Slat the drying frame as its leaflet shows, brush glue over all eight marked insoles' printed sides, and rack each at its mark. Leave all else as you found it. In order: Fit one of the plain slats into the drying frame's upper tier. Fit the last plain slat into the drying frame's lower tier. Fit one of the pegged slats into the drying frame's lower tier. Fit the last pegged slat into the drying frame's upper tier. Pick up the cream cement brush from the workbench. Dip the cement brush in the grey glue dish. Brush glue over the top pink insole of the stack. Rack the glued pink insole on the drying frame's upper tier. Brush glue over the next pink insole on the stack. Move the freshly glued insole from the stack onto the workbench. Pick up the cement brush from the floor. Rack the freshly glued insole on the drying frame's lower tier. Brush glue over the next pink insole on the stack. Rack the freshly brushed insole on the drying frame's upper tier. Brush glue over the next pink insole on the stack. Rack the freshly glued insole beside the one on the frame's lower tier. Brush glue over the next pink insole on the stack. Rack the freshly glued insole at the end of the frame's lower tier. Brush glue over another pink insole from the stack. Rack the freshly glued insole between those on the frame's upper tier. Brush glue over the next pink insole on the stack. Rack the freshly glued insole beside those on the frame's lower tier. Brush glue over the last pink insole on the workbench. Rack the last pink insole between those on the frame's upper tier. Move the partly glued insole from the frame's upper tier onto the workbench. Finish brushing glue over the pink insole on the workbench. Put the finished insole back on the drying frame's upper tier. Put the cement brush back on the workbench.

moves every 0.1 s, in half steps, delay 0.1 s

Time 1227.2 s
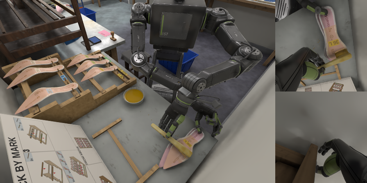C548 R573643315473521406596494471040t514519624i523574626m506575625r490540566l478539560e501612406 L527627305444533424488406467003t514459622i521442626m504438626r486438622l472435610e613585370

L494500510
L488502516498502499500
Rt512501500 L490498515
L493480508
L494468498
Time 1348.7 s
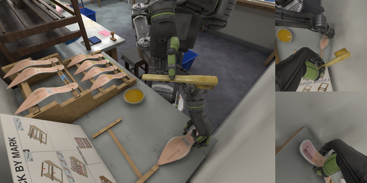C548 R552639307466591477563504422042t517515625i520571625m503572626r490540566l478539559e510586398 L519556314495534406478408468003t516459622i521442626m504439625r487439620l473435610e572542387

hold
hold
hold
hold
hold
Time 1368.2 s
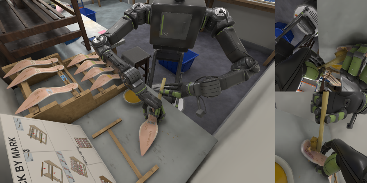C548 R514643335493589454597495475040t514522624i522576626m505578626r490540566l478539559e450596421 L526625356406519529469417453003t516459622i521442626m504439625r488440620l473436609e624603376

L504516511r500503499
L514516544
L519508557r500505498e542508513
L521502558
L518498550
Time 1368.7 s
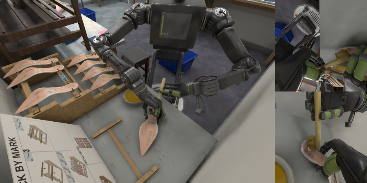C548 R514643335493588454597495475040t514522624i522576626m505578626r490540566l478539559e450596421 L529628366406519528469417453003t515459622i521443625m504439625r488438621l473436609e632605379

L508492528
L499484507
L486472498
L478468494r500503499
L486478498
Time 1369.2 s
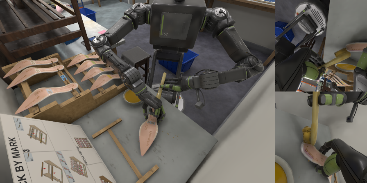C548 R514643335493588454597495475040t514522624i522576626m505578626r490540566l478539559e450596421 L528624368406519528469417453003t516459622i521442626m504439625r488440620l473436609e631603378

hold
L500496503
Lt502482492
hold
hold
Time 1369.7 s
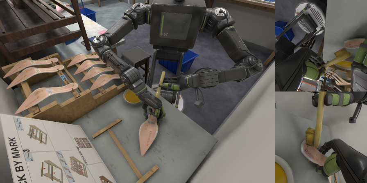C548 R514643335493588454597495475040t514522624i522576626m505578626r490540566l478539559e450596421 L527623368406519529469417453003t516459622i521442626m504439625r488440620l473436609e631603378

hold
L502498501498500499500
hold
hold
hold
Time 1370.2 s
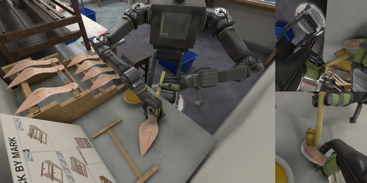C548 R514643335493588454597495475040t514522624i522576626m505578626r490540566l478539559e450596421 L527623368406519528469417453003t516459622i521442626m504439625r488440620l473436609e631603378

hold
hold
L491500489500500503500
L479504476500498506500
L473506461
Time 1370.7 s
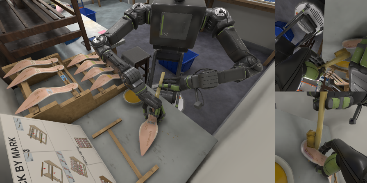C548 R514643335493588454597495475040t514522624i522576626m505578626r490540566l478539559e450596421 L525623365406518528471417453003t516459622i521442626m504439625r488440620l473436609e628603377

L474506454500496503500
L480504459
L488504471499498502500
L498512496
L504522520
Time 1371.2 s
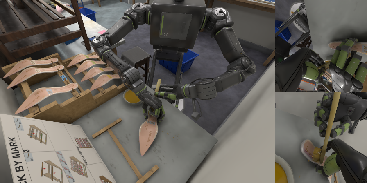C548 R514643335493588454597495475040t514522624i522576626m505578626r490540566l478539559e450596421 L521626357405516527473416453003t516459622i521442626m504439625r488440620l473436609e621603376

L513520540
L521512555
L522504559
L518498553
L505496518
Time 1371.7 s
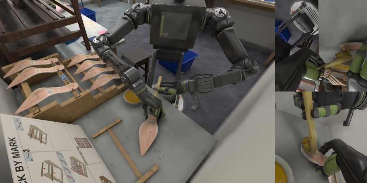C548 R514643335493588454597495475040t514522624i522576626m505578626r490540566l478539559e450596421 L525629369405516526473416453003t514459622i521443625m504439625r488437621l473436609e631607380

L491492476m500502499
L479480436
L473474421
L483492456
L499514504
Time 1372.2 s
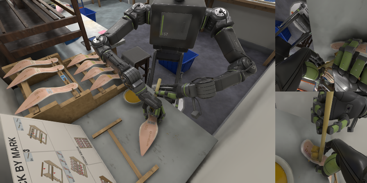C548 R514643335493589454597495475040t514522624i522576626m505578626r490540566l478539559e450596421 L520626357405516527472416453003t515459622i521443626m504440625r488439620l473436609e621603376

L514520542
L521512555
L521504558
L516498551
L505496518
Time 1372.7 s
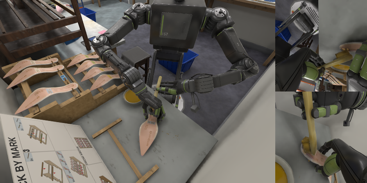C548 R514643335493588454597495475040t514522624i522576626m505578626r490540566l478539559e450596421 L525629369405516526473416453003t514459622i521443625m504439625r488437621l473436609e631607380

L493492478
L480480438
L473474421
L483492456
L497514500500500500500
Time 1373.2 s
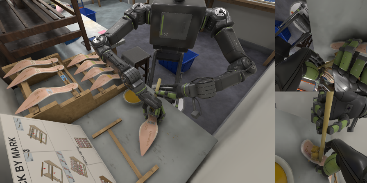C548 R514643335493589454597495475040t514522624i522576626m505578626r490540566l478539559e450596421 L520626357405516527472416453003t515459622i521443626m504440625r488439620l473436609e621603376

L505516515
hold
hold
hold
L509502526
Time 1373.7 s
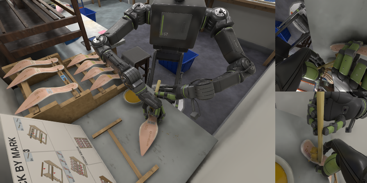C548 R514643335493588454597495475040t514522624i522576626m505578626r490540566l478539559e450596421 L521628358405516527473416453003t514459622i521443625m504439625r488438621l473436609e623605377

L518506553
L521502561
L518496550
L507496517
L493492478
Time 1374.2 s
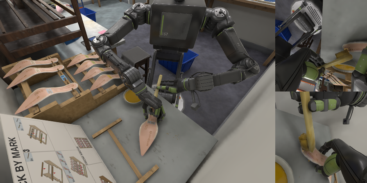C548 R514643335493588454597495475040t514522624i522576626m505578626r490540566l478539559e450596421 L525629369405516526473416453003t514459622i521443625m504439625r488437621l473436609e631607380

L477482438
L473474421
L484490454
L499514504
L513520540
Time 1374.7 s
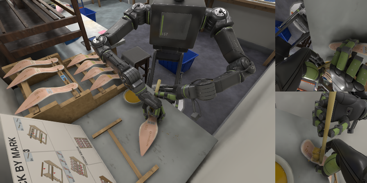C548 R514643335493589454597495475040t514522624i522576626m505578626r490540566l478539559e450596421 L521627358405516527472416452003t515459622i521443625m504439625r488438621l473436609e622604376

L521512558
L521504561
L516498551
L507496517
L493492478
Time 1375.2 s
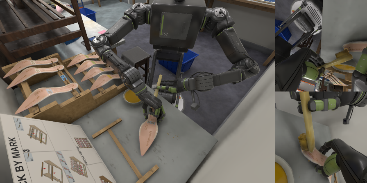C548 R514643335493588454597495475040t514522624i522576626m505578626r490540566l478539559e450596421 L525629370405516526473416453003t514459622i521443625m504439625r488438621l473436609e631607380

L479482436
L472474420
L484492454
L500514506
L514518542
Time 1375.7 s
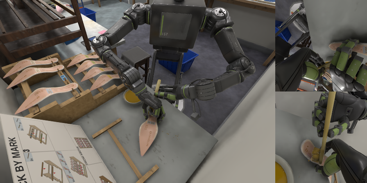C548 R514643335493589454597495475040t514522624i522576626m505578626r490540566l478539559e450596421 L521627358405516527472416452003t515459622i521443625m504439625r488438621l473436609e622604377

L519510557
L520504560
L518498553
L511494533
L506488511
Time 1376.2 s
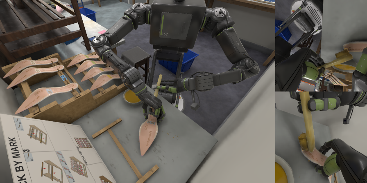C548 R514643335493588454597495475040t514522624i522576626m505578626r490540566l478539559e450596421 L525628371405516526473416453003t514459622i521443625m504439625r488438621l473436609e632607380

L511474491
L519466482
L515476486
L505490497
hold
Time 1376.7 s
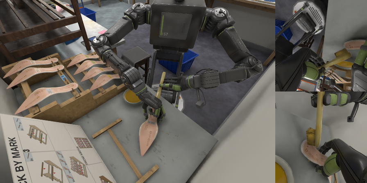C548 R514643335493588454597495475040t514522624i522576626m505578626r490540566l478539559e450596421 L528623368405516527473416452003t515459622i521443625m504440625r488439620l473436609e633605379

hold
hold
hold
hold
hold
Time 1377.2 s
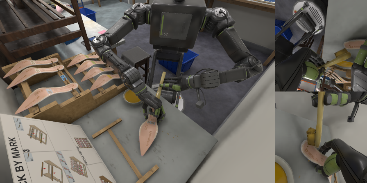C548 R514643335493588454597495475040t514522624i522576626m505578626r490540566l478539559e450596421 L528623368405516527473416452003t515459622i521443625m504440625r488439620l473436609e633605379

hold
hold
hold
hold
hold
